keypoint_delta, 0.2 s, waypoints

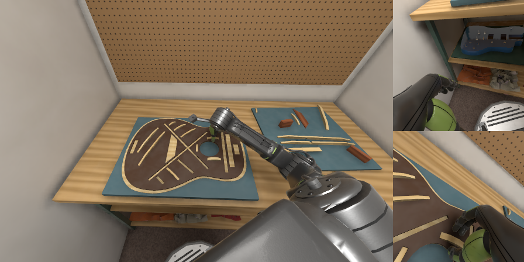R 83 527 479, -1 100 -2, 15 3 99, 28, tips 15 25 125, 24 68 125, 6 68 125, -10 41 64, -22 40 58. L -254 660 -76, 37 92 11, 59 -14 -80, 96, tips 15 12 123, 21 -106 124, 4 -106 125, -13 -107 122, -28 -104 102. Base. Head -29 46. Camera 1433, 0 72 70, 100 0 0

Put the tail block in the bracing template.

R499495500500500496501501504t500500500i500500500m500500500r500500501l500500501 L500500500t500500500 B500500500 E501500
